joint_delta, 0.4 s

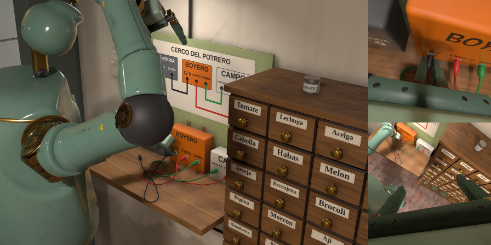R joints 133 52 -55 116 -103 122 -36, 291 -174 616, 54 42 -73, 84 -36 41, 110. L joints 13 12 13 102 27 -94 45, 495 428 55, 52 30 -80, 48 -88 -2, 12. Torso joints 427. Base. Camera 34 -1157 849, 29 88 -37, 95 -31 1

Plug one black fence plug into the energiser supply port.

R497495496496496497500500 L520513495462494528492488
